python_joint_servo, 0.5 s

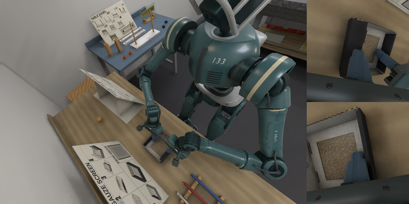R joints 41 26 -68 102 -143 73 60, 446 -27 16, 32 26 -91, 15 -96 -22, 0. L joints 30 37 -47 118 -135 76 69, 429 93 84, 33 -38 -86, 14 -89 44, 0. Torso joints 432. Base. Camera 526 289 846, -24 -53 -81, -78 60 -16
right.servo_j([0.718, 0.456, -1.194, 1.779, -2.501, 1.267, 1.048])
right.gripper.move(0.000)
left.servo_j([0.515, 0.654, -0.823, 2.062, -2.362, 1.330, 1.202])
left.gripper.move(0.000)
torso.move(0.432)
base.move(0.000, 0.000, 0.000)

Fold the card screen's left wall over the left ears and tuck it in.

right.servo_j([0.707, 0.447, -1.204, 1.746, -2.503, 1.246, 1.038])
left.servo_j([0.498, 0.614, -0.844, 2.015, -2.397, 1.284, 1.196])
torso.move(0.431)
